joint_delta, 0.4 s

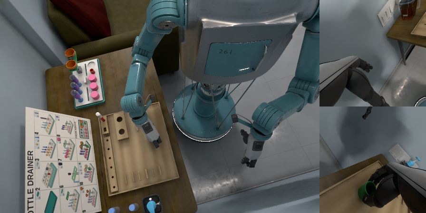R joints -14 21 16 118 45 -71 -34, 349 -321 795, 0 0 -100, 87 49 0, 34, tips 15 21 124, 24 70 126, 6 70 125. L joints 37 8 -48 107 14 -108 51, 420 37 881, -28 0 -96, -96 0 28, 96, tips 15 12 123, 21 -106 124, 4 -106 125. Torso joints 330. Base. Camera 592 -231 1717, -39 -6 -92, 1 100 -7

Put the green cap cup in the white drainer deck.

R440519583566564464498484t500508498i500496499m500496499 L500500499501499499500500 B500500500
